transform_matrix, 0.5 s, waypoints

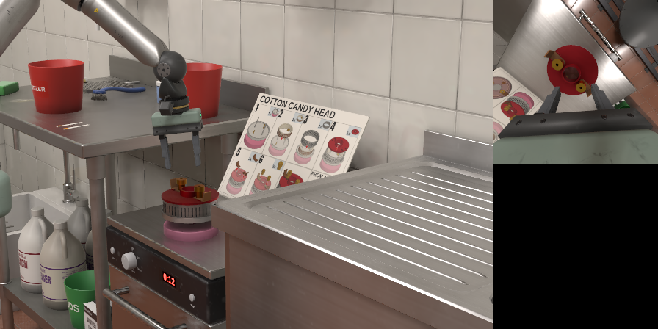R 530 -131 168, 7 -9 -99, -76 64 -11, 60. Base. Camera -477 -1713 661, 58 77 -26, 80 -60 -1
matrix: -0.644 -0.762 0.072 0.530 -0.765 0.638 -0.086 -0.131 0.020 -0.111 -0.994 0.168; gripper: 0.060
base: 0.000 0.000 0.000

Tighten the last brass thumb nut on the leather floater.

matrix: 0.146 -0.959 0.242 0.525 -0.977 -0.177 -0.115 -0.147 0.153 -0.220 -0.963 0.189
